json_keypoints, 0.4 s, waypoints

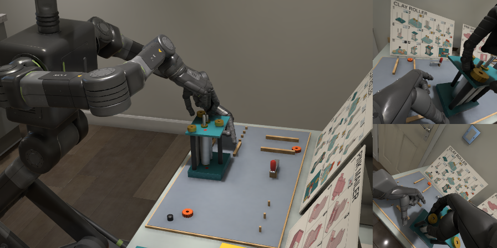R 455 49 170, 0 0 -100, 97 24 1, 33, tips 15 23 124, 24 71 126, 6 71 125, -10 40 66, -22 39 60. L 486 94 58, 1 -77 -64, -100 -2 0, 72, tips 15 12 123, 15 -106 124, 6 -44 74, -10 -40 66, -22 -40 59. Base. Camera 895 -1253 821, -31 84 -45, 94 32 -6
{"right": {"points": [454.2, 48.7, 290.4, 429.1, 42.9, 170.2, 480.3, 55.5, 170.5], "thumb": [15.0, 22.9, 124.3], "index": [23.7, 70.5, 125.5], "middle": [6.4, 70.9, 125.2], "ring": [-10.2, 40.0, 65.8], "little": [-21.8, 38.9, 59.5]}, "left": {"points": [484.6, 186.1, 134.8, 440.2, 93.0, 58.1, 532.2, 94.6, 58.3], "thumb": [15.3, 12.2, 123.0], "index": [15.4, -105.9, 123.6], "middle": [6.2, -43.7, 74.3], "ring": [-9.9, -39.9, 65.9], "little": [-21.5, -39.6, 59.3]}, "base": [0.0, 0.0, 0.000]}

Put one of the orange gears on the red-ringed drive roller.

{"right": {"points": [457.7, 21.9, 326.3, 429.6, 17.4, 206.2, 486.7, 26.8, 206.4], "thumb": [15.1, 20.7, 124.3], "index": [23.7, 72.6, 125.5], "middle": [6.4, 73.0, 125.2], "ring": [-10.3, 39.9, 65.6], "little": [-21.5, 38.8, 59.7]}, "left": {"points": [484.6, 186.1, 134.7, 440.0, 93.0, 58.0, 532.4, 94.6, 58.2], "thumb": [15.1, 12.2, 123.1], "index": [15.3, -105.9, 123.9], "middle": [6.2, -43.7, 74.5], "ring": [-9.9, -39.8, 65.8], "little": [-21.5, -39.7, 59.1]}, "base": [0.1, -0.1, 0.000]}
